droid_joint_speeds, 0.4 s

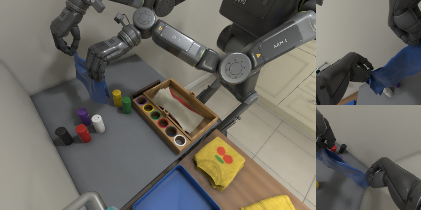R joints 64 4 -15 48 17 -73 -7, 707 -176 244, 1 -5 -100, 97 25 0, 0, tips 14 48 121, 17 58 125, 4 55 125, -13 51 122, -28 53 109. L joints 55 -6 -50 66 -20 -74 64, 668 -21 244, 46 11 -88, -86 -20 -47, 0, tips 17 -51 120, 26 -57 126, 3 -54 124, -13 -50 122, -27 -53 110. Torso joints 397. Base. Camera 705 412 608, -35 -52 -78, -88 47 8

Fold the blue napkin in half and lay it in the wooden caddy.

[0.06, 0.00, 0.02, -0.18, 0.03, 0.09, -0.06, 1.00, 0.000, 0.000, 0.000, 0.000, 0.000, 0.000, 0.000, 0.000, 0.000, 0.000, 0.000, 0.000, 0.000, 0.000, 0.000, 0.05, -0.07, -0.01, -0.18, 0.00, 0.07, 0.03, 1.00, 0.000, 0.000, 0.000, 0.000, 0.000, 0.000, 0.000, 0.000, 0.000, 0.000, 0.000, 0.000, 0.000, 0.000, 0.000, 0.000, -0.111, 0.093, 0.120]
